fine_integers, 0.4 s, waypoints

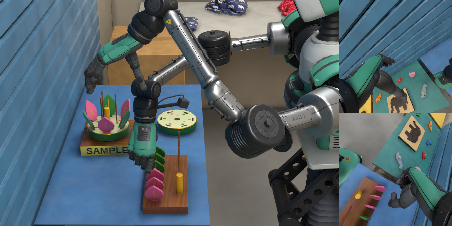R 499 91 996, 0 -41 -91, 8 91 -41, 17, tips 17 23 106, 17 67 108, 7 44 74, -10 40 67, -21 39 60. L 556 246 1306, 1 0 -100, -100 0 -1, 96, tips 15 12 123, 21 -106 124, 4 -106 125, -13 -107 122, -28 -104 102. Base. Camera 396 1381 1831, 3 -88 -47, -100 -3 -1
49875,9073,99565,1188,30488,-6544,1696,1666,2321,10647,1727,6655,10770,651,4378,7437,-1007,3991,6654,-2103,3869,6005,55573,24644,130595,-22181,22189,-84,9600,1510,1202,12308,2106,-10566,12423,401,-10620,12530,-1251,-10691,12154,-2811,-10438,10221,0,0,0

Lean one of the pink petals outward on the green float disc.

50007,9535,95244,1193,30474,-6508,1085,1730,2828,10539,1810,6111,10612,652,4377,7381,-1012,3993,6554,-2070,3870,5985,55567,24623,130604,-22180,22191,-81,9600,1510,1202,12308,2106,-10566,12423,401,-10620,12530,-1251,-10691,12154,-2811,-10438,10221,3,5,-1
